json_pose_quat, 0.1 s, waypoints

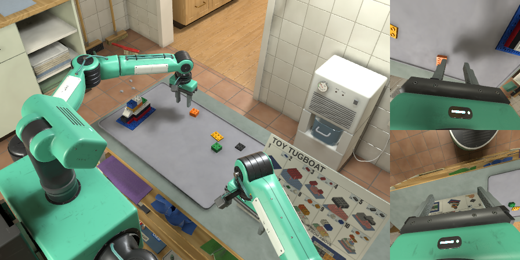R 405 -277 255, 0 0 -100, 0 100 0, 110. L 734 331 79, -1 0 -100, -26 97 0, 44. Base. Camera -74 -566 1158, 49 50 -72, 72 -69 1
{"right": {"position": [0.405, -0.277, 0.255], "rotation": [0.001, 0.000, -1.000, 0.001], "gripper": 0.110}, "left": {"position": [0.734, 0.331, 0.079], "rotation": [0.003, 0.130, -0.992, 0.001], "gripper": 0.044}, "base": [0.000, 0.000, 0.000]}

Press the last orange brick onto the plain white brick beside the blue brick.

{"left": {"position": [0.764, 0.302, 0.062], "rotation": [0.000, 0.134, -0.991, 0.003]}, "base": [0.001, 0.000, 0.000]}
